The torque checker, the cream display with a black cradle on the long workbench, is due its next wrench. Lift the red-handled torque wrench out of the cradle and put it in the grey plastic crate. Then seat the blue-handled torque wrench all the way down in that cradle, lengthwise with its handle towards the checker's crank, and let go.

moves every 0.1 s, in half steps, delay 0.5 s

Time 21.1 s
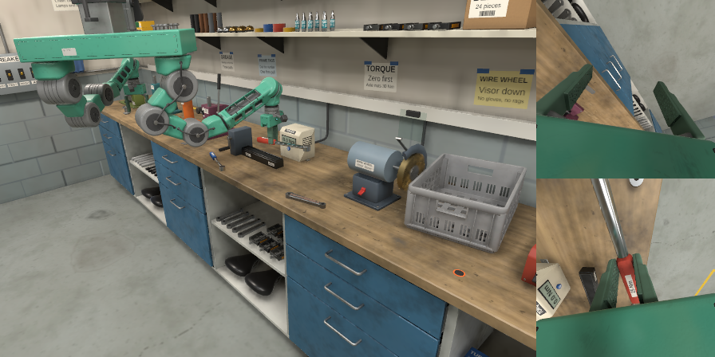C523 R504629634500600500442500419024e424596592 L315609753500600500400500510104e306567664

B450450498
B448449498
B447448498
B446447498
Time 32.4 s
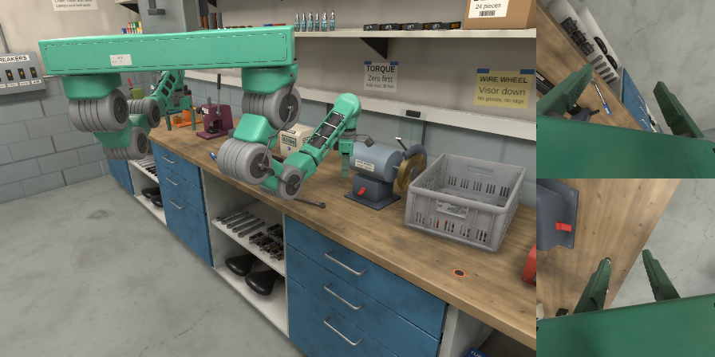C523 R564632553500600501477501403052e507604486 L396609651500600500400500509104e391567556

B553552509
B554552509
B553551509
B553551509
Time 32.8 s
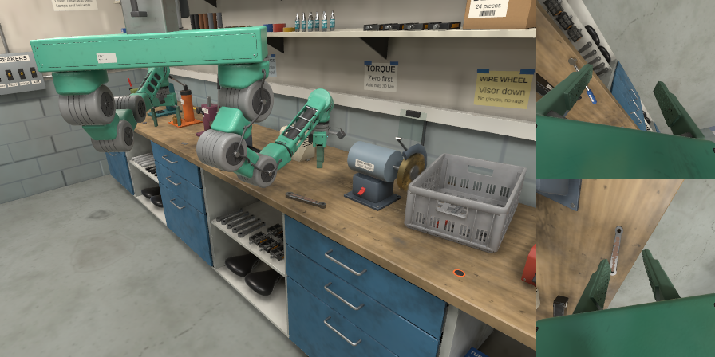C523 R542632582500600501480501402052e484604516 L371609675500600500400500507104e366567583

B552550509
B551549508
B548546508
B545544508
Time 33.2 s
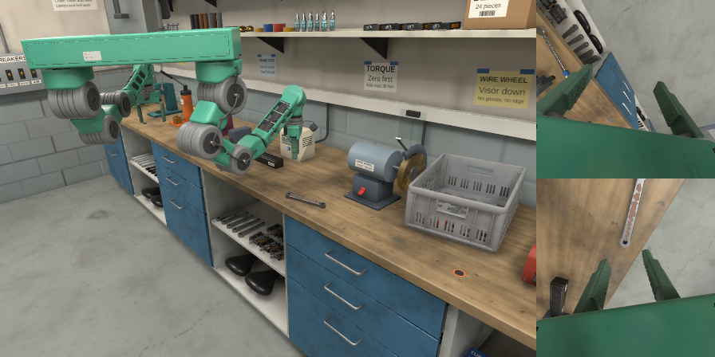C523 R519632609500600501482501402052e463604541 L346609698500600500400500504104e344567605

B542540507
B539537506
B536534506
B532531506
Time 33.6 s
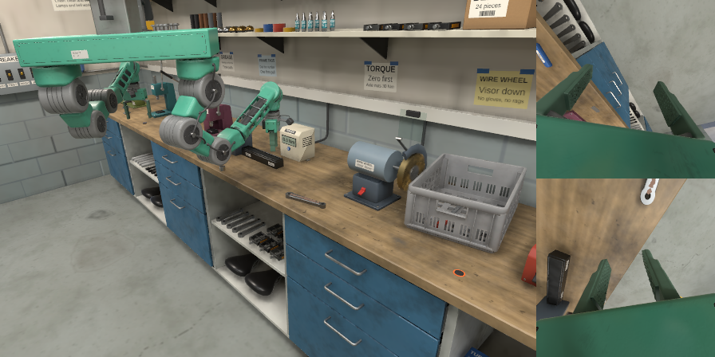C523 R500632632500600501484501401052e448604559 L325609716500600500400500502104e327567621

B528527505
B523522504
B518517503
B514513502
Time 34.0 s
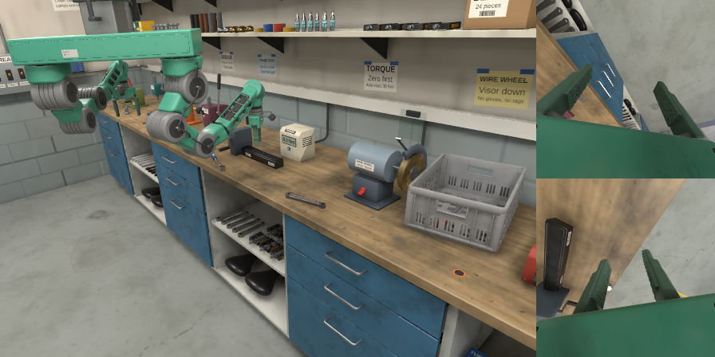C523 R480632654500600501487501401052e427604583 L303609734500600500400500499104e305567642

B509509501
hold
hold
hold
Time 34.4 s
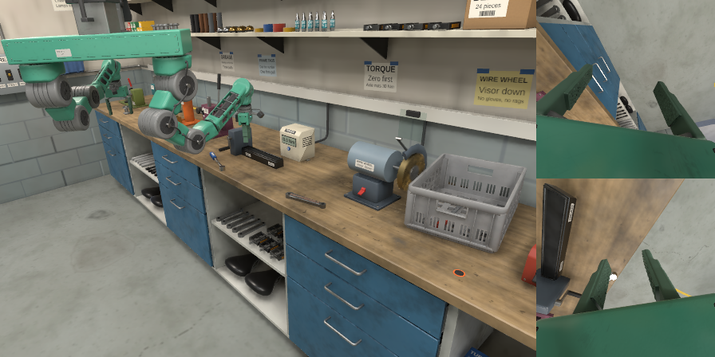C523 R469632666500600501488501401052e417604594 L291609744500600500400500498104e294567652

hold
hold
R488506515500506500492
R476514533500514500500e503506510
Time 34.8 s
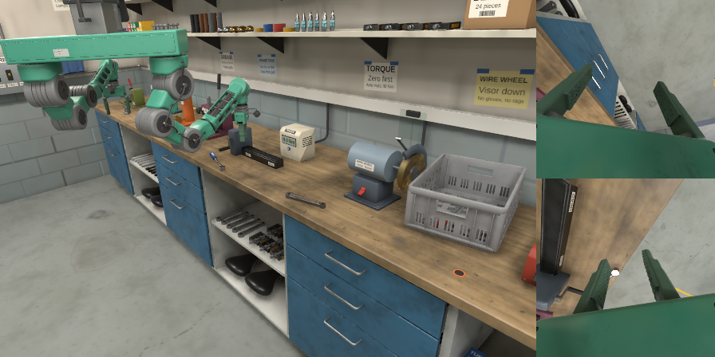C523 R466632668500600501488501401052e415604597 L288609746500600500400500498104e291567654

R459524555500524500500e504504519
R449530568500530500500e505500523
R442532578500532500500e508510531
R440534581500534500500 L500500500
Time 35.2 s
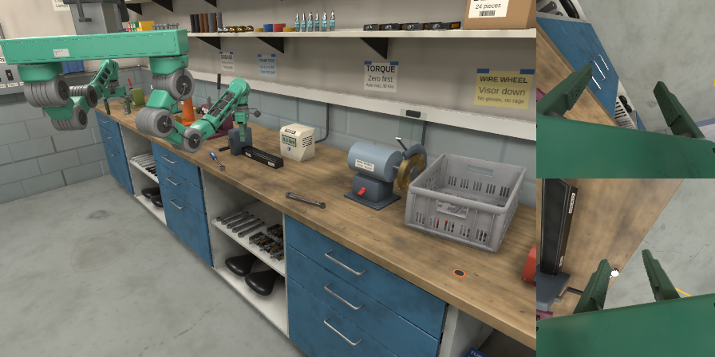C523 R466632669500600501487501401052e415604597 L288609746500600500400500498104e292567654

R438536583502536500500
R437534585502536500500
R437534585502536500500
R440534583500536500500
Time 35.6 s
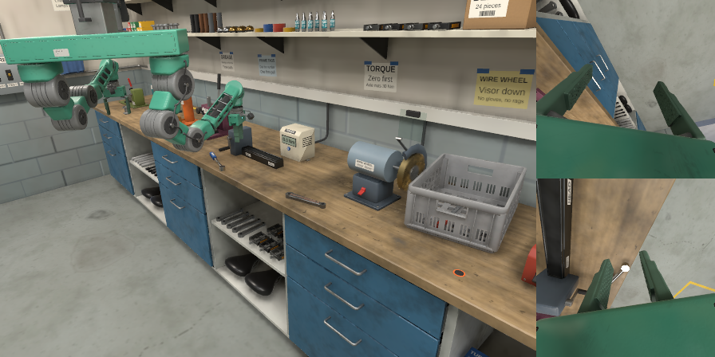C523 R458637680500600500471500404044e416605600 L288609746500600500400500498104e292567654

R438534583500536500500
R438534583502536500500
R438536583502536500500
R440536583502536500500e491490559
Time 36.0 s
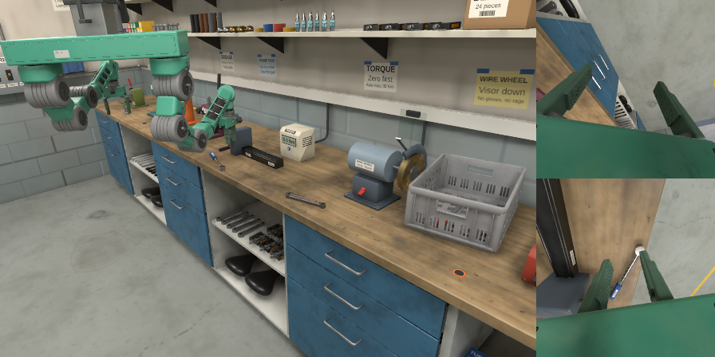C523 R444645699501600500446500416044e418610612 L288609746500600500400500498104e292567654

R440534583502536500500
R440534583502536502500
R442534578502534502500
R449528570502530500500
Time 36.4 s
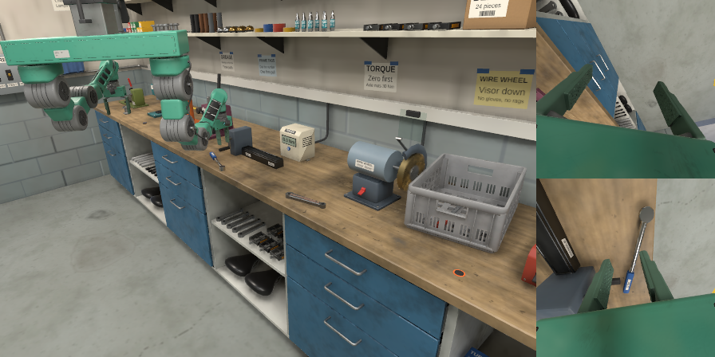C523 R432652715501600499427500432044e417612625 L288609746500600500400500498104e292567654

R461522554502522500500
R473516537502516500500
R490510519
hold
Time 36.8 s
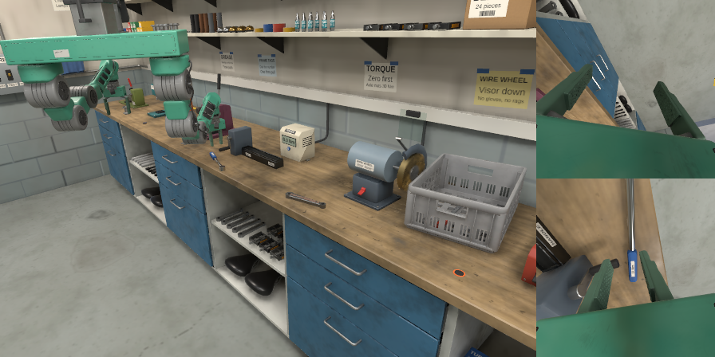C523 R421658730500600499414500449044e415609635 L288609746500600500400500498104e292567654

hold
hold
hold
R500522498500500500490
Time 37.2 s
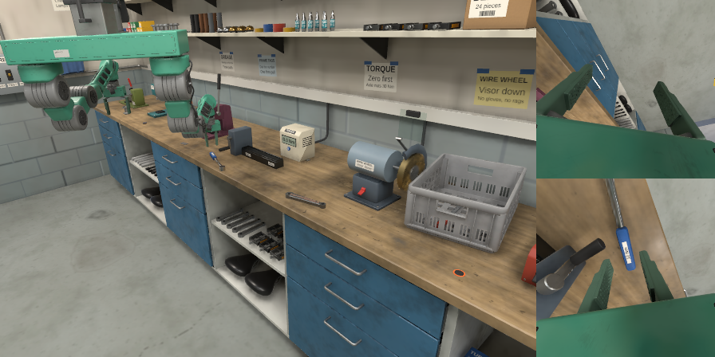C523 R413663740500600500407500463044e412604646 L288609746500600500400500498104e292567654

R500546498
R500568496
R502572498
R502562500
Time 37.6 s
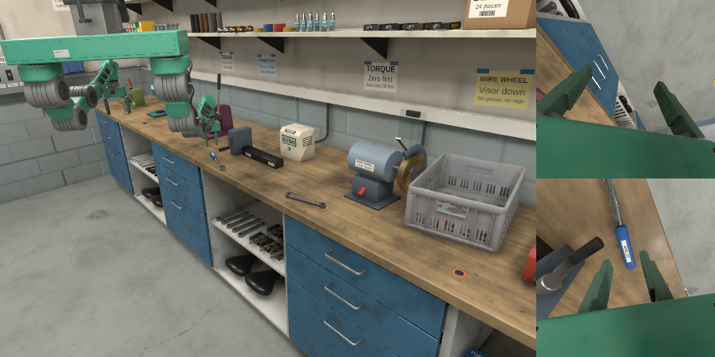C523 R413663740500600500407500463044e412605646 L288609746500600500400500498104e292567654

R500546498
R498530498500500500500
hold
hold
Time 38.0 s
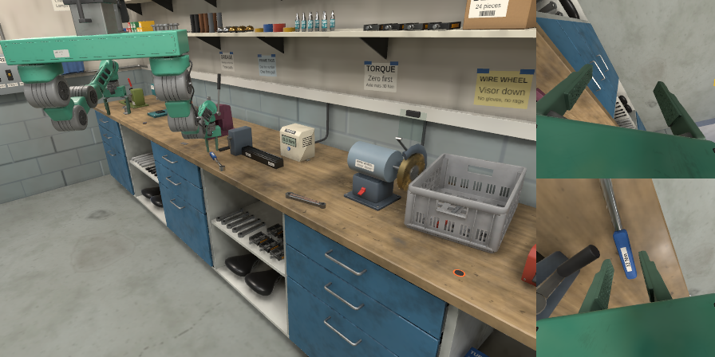C523 R414674740500600500407500463035e412606646 L288609746500600500400500498104e292567654

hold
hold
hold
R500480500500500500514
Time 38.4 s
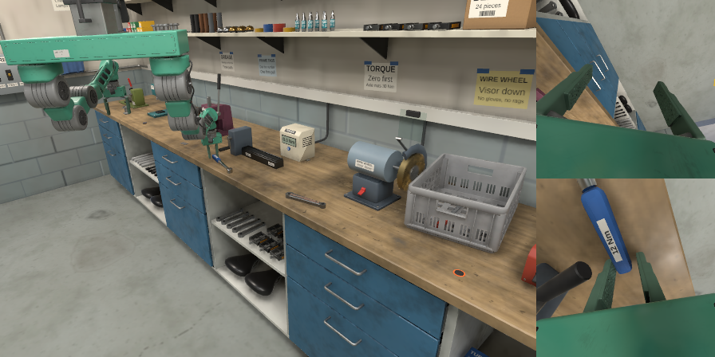C523 R414680740500600500407500463034e412607646 L288609746500600500400500498104e291567654

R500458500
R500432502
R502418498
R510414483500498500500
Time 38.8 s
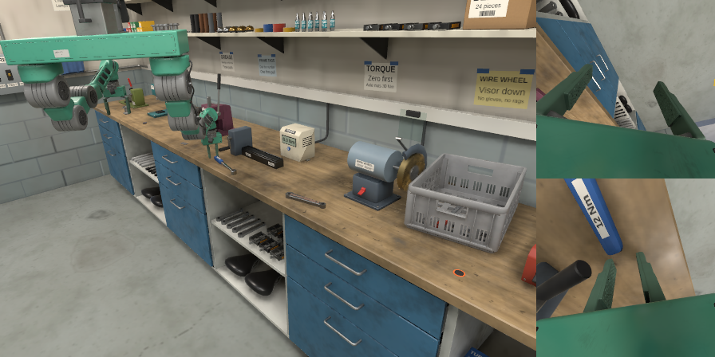C523 R414680740500600500407500463034e412607646 L288609746500600500400500498104e292567654

R522424464500494500500
R538456438498488500500
R548486423498484500500
R545520427498486500500
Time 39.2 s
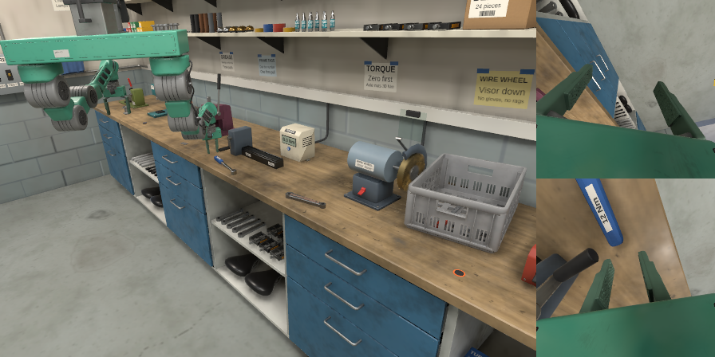C523 R414671740500600500407500463045e412607645 L288609746500600500400500498104e292567654

R533542446498490500500
R518560472498494500500
R507568491
R502572498
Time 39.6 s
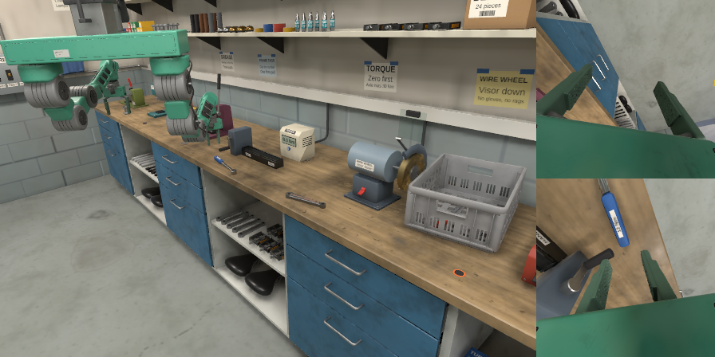C523 R420658730500600501410500457048e414610636 L288609746500600500400500498104e291567654

R500566500
R500554500
R500538500
R500520500
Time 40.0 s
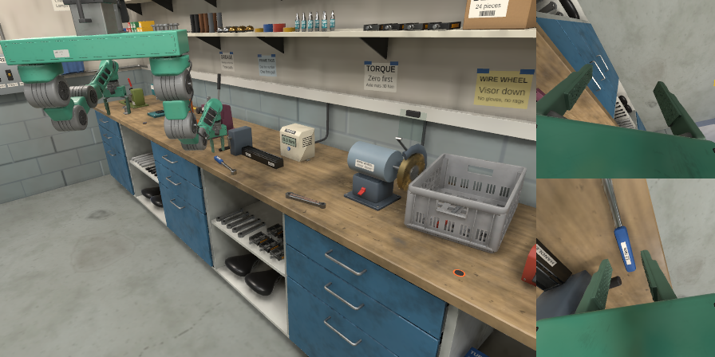C523 R425668722500600500412500452048e415615629 L288609746500600500400500498104e291567654

R500508500
hold
hold
R500500500500500500460
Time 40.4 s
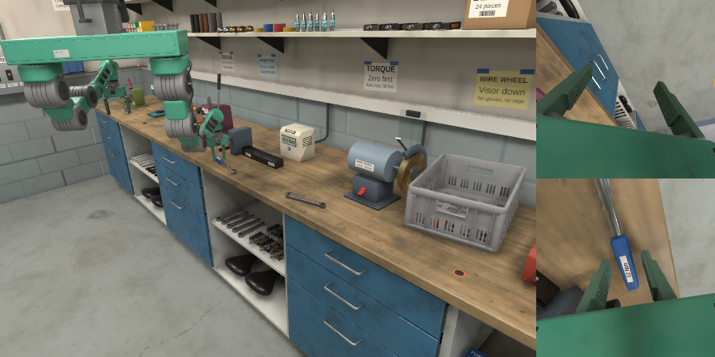C523 R425679722500600500412500452048e415617628 L288609746500600500400500498104e292567654

R500500500500500500460
R500500500500500500460
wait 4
R500500500500500500460
R500500500500500500464
hold
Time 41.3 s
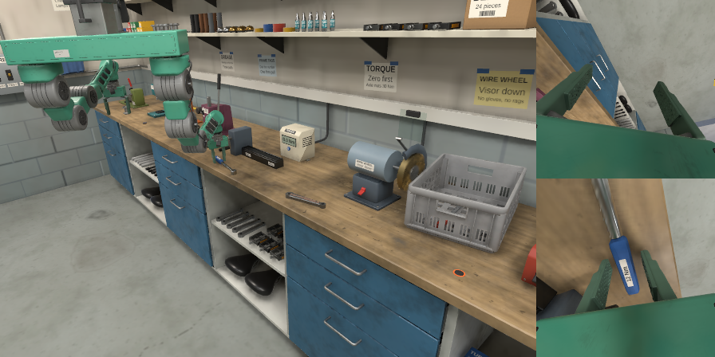C523 R425680722500600500412500452048e415617628 L288609746500600500400500498104e292567654

hold
hold
hold
hold
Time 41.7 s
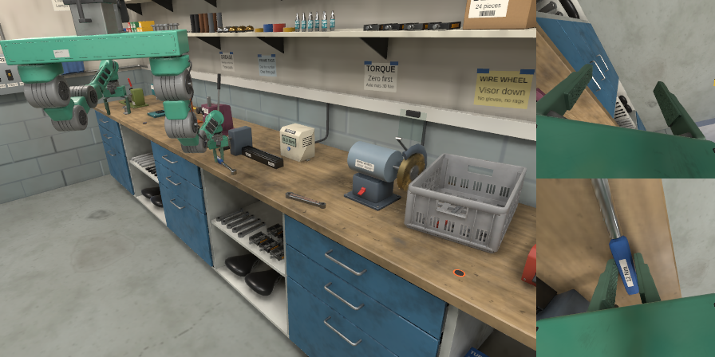C523 R425680722500600500412500452024e415617628 L288609746500600500400500498104e292567654

R496492498
R489480491
R485468478500498500500
R487464460500496500500
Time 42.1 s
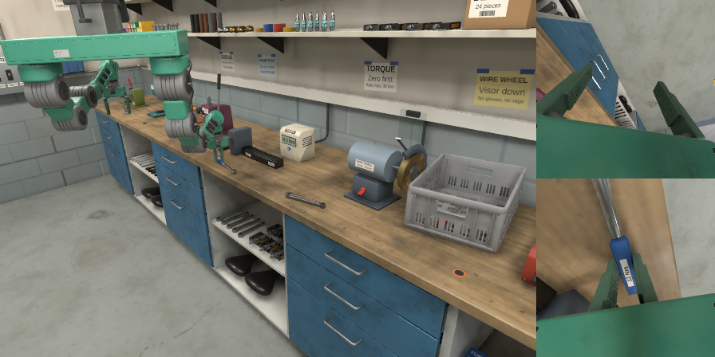C523 R425680722500600500412500452024e415617628 L288609746500600500400500498104e292567654

R513464455500492500500
R558464469498490500500
R594456489498488500500
R606450505498488500500
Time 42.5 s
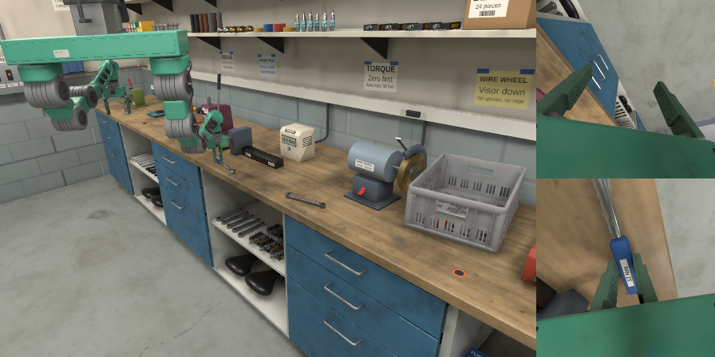C523 R423678720500600501412500452024e415618626 L288609746500600500400500498104e292567654

R601446512498490498500
R595442518498492498500
R589434529498492498500
R582428536498492498500
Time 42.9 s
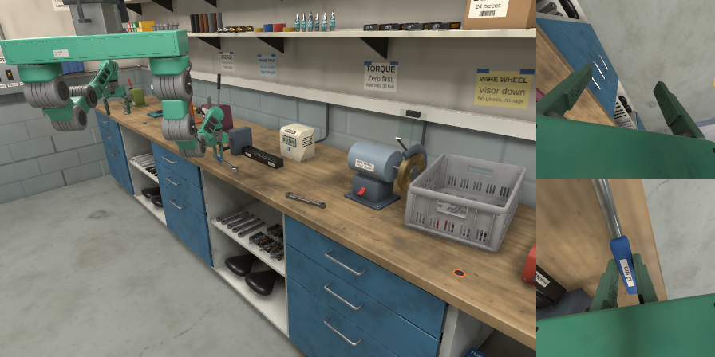C523 R431671713499600501416500446024e416618620 L288609746500600500400500498104e291567654

R577438550498494498500
R575462562500496498500
R568494569
R554522569
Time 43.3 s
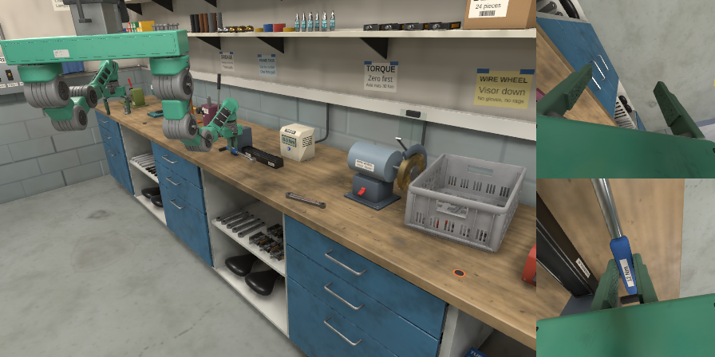C523 R448662716499600501419500441024e421615625 L288609746500600500400500498104e291567654

R537536557498500498500
R525534543
R515520528
hold
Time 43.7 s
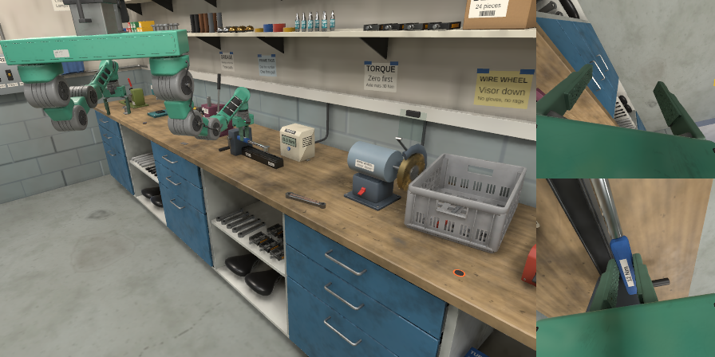C523 R464652726499600501422500438024e429605637 L288609746500600500400500498104e291567654

hold
R498500500
hold
R502500502
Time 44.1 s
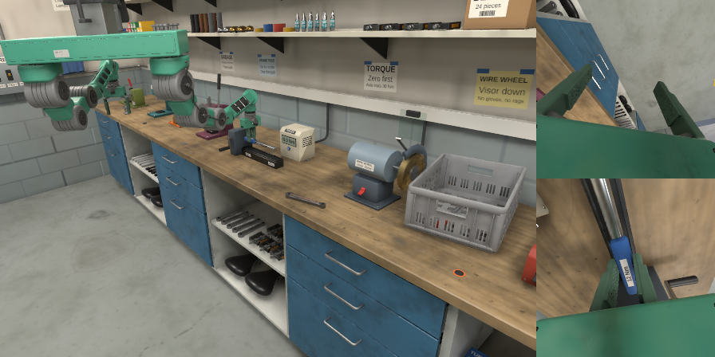C523 R471658737499600500422499437024e435597649 L288609746500600500400500498104e292567654

R502512502
R504526502498500498500
R504534502
R504532502
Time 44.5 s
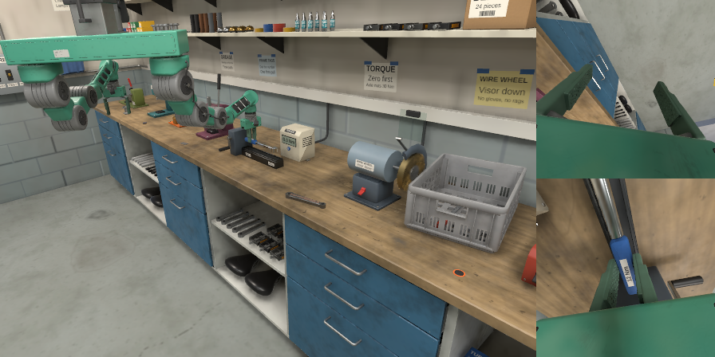C523 R471659737499600501422500437024e436596650 L288609746500600500400500498104e292567654

R502526502
R502522500
R500520500
R502518502
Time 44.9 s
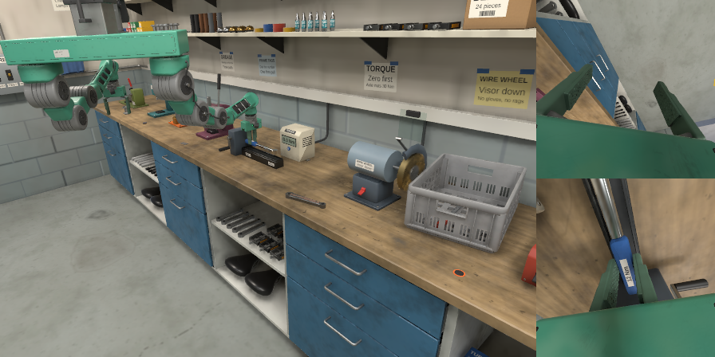C523 R472663738500600500422500437024e436596650 L288609746500600500400500498104e292567654

R502510502
hold
hold
hold
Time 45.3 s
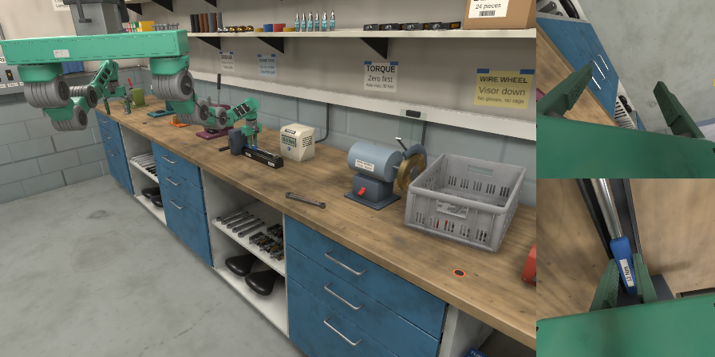C523 R472669738500600500422500437024e436597651 L288609746500600500400500498104e292567654

R498506498500500500510
hold
hold
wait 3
R497496496
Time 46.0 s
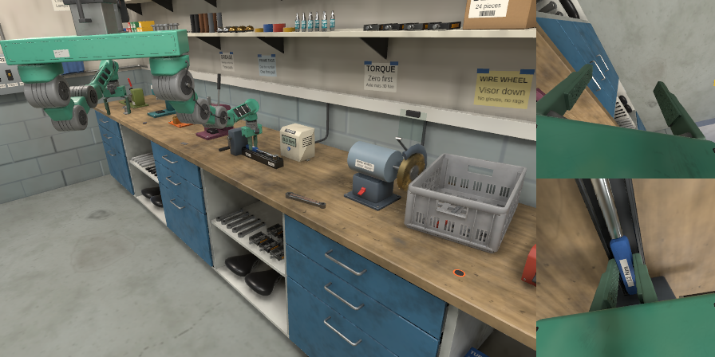C523 R472670739500600500422500437024e436596652 L288609746500600500400500498104e292567654

R498474498
R500442500500500500540
R502414504500500500540
R493400495500500500540
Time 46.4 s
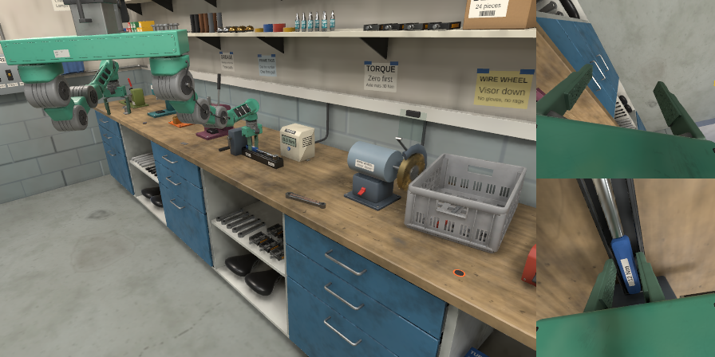C523 R472670739500600500422500437033e436596652 L288609746500600500400500498104e292567654

R480396483500500500540
R469398474500500500540
R461410469498500500534
R463428471
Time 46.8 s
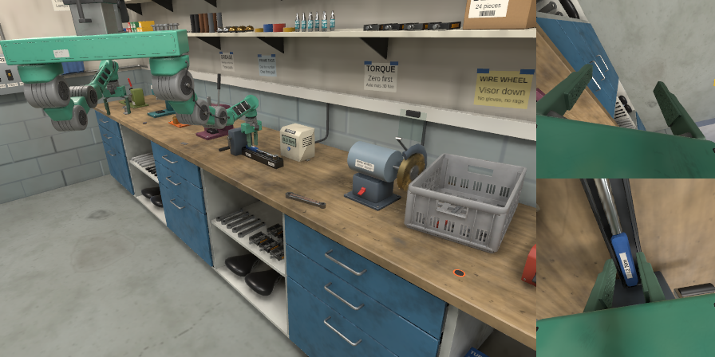C523 R472661739500600500422500437034e436596651 L288609746500600500400500498104e291567654

R469448476498500502500
R482468484
R491486493
hold
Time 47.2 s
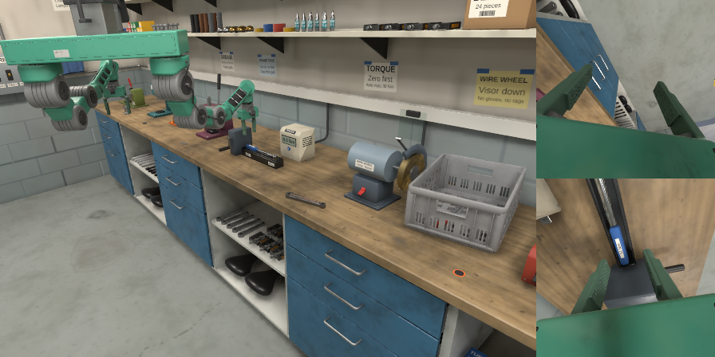C523 R468643735501600501422501437060e434596648 L288609746500600500400500498104e291567654

hold
hold
hold
hold
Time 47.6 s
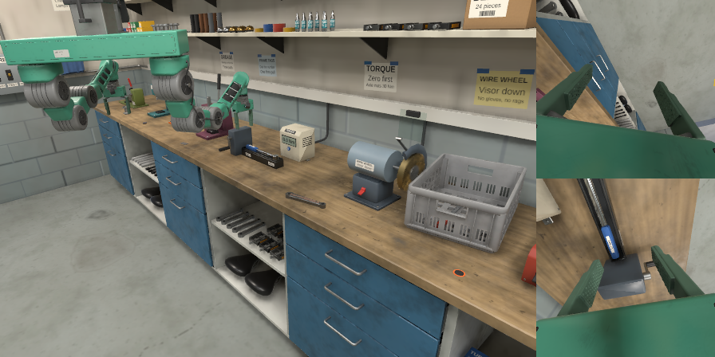C523 R463633731500600500422500438080e431595645 L288609746500600500400500498104e291567654

hold
hold
hold
hold
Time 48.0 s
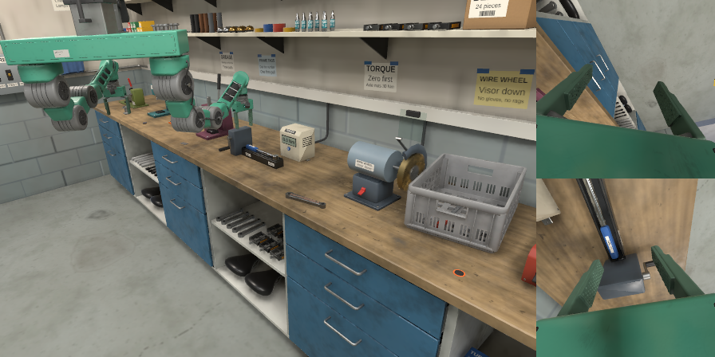C523 R462633731500600500422500437080e431595645 L288609746500600500400500498104e292567654

hold
hold
hold
hold
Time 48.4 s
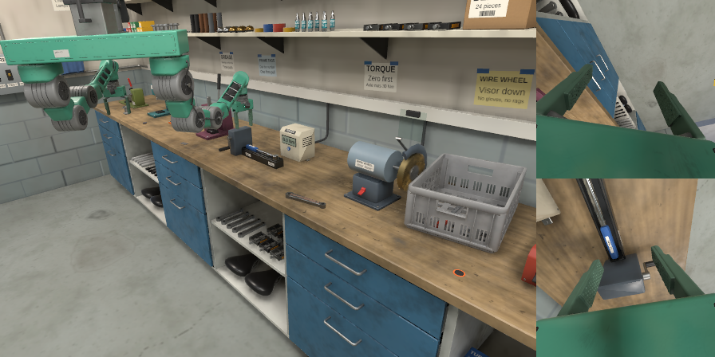C523 R462633731500600500422500437080e431595645 L288609746500600500400500498104e292567654

done
